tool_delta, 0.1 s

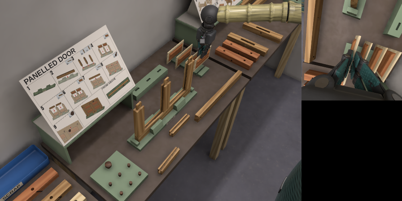R 268 1039 1242, -2 100 2, -77 -3 63, 6. Camera 1187, 0 75 66, 100 0 0

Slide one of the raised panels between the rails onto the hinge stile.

R537507463501499500494
